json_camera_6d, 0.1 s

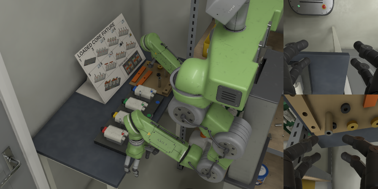R 129 -172 1957, 35 30 89, -78 -43 45, 41, tips 19 -28 146, 18 28 147, -18 27 146, -18 -28 147. L -16 281 1499, 2 72 70, -45 63 -63, 80, tips 19 48 146, 18 -48 146, -18 -48 146, -18 48 147. Base. Camera 1355, -2 -71 -70
{"right": {"position": [0.129, -0.172, 1.957], "rotation": [-0.515, 0.854, -0.081, -0.781, -0.428, 0.454], "gripper": 0.041, "thumb": [0.019, -0.028, 0.146], "index": [0.018, 0.028, 0.147], "middle": [-0.018, 0.027, 0.146], "ring": [-0.018, -0.028, 0.147]}, "left": {"position": [-0.016, 0.281, 1.499], "rotation": [0.895, 0.296, -0.333, -0.445, 0.632, -0.634], "gripper": 0.080, "thumb": [0.019, 0.048, 0.146], "index": [0.018, -0.048, 0.146], "middle": [-0.018, -0.048, 0.146], "ring": [-0.018, 0.048, 0.147]}, "base": [0.000, 0.000, 0.000]}

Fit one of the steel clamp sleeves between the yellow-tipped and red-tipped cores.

{"right": {"position": [0.139, -0.171, 1.969], "rotation": [-0.536, 0.843, -0.034, -0.748, -0.457, 0.482], "gripper": 0.041, "thumb": [0.019, -0.028, 0.146], "index": [0.018, 0.029, 0.147], "middle": [-0.018, 0.027, 0.146], "ring": [-0.018, -0.027, 0.146]}, "left": {"position": [-0.016, 0.281, 1.499], "rotation": [0.895, 0.296, -0.333, -0.445, 0.632, -0.635], "gripper": 0.080, "thumb": [0.019, 0.048, 0.146], "index": [0.018, -0.049, 0.146], "middle": [-0.018, -0.049, 0.146], "ring": [-0.018, 0.048, 0.147]}, "base": [0.000, 0.000, 0.000]}
